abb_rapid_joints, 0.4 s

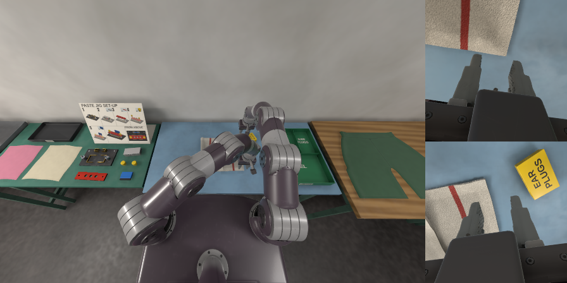R joints 3 65 14 57 0 34 -3, 618 -215 109, 17 -1 -99, 1 -100 1, 38. L joints -50 68 16 60 -3 37 52, 384 -191 61, 2 3 -100, 0 -100 -3, 38. Torso joints 794. Base. Head 0 56. Camera 14 -1 878, 56 0 -83, 0 -100 0
T_ROB_R: MoveAbsJ [2.6,64.8,14.3,56.8,-0.4,34.2,-3.0], vmax, fine, tool0;
T_ROB_R: g_MoveTo 37.7;
T_ROB_L: MoveAbsJ [-50.4,67.8,15.7,59.6,-2.7,37.4,52.5], vmax, fine, tool0;
T_ROB_L: g_MoveTo 37.9;
Set_torso [793.8];
Set_base [0.0,0.0,0.0];
Set_head [0.0,55.6];

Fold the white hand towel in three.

T_ROB_R: MoveAbsJ [2.5,64.7,14.3,56.9,-0.4,34.2,-3.0], vmax, fine, tool0;
T_ROB_L: MoveAbsJ [-50.5,78.2,12.6,50.5,-8.0,40.0,55.2], vmax, fine, tool0;
Set_base [-0.1,0.0,0.0];
Set_head [0.1,55.7];
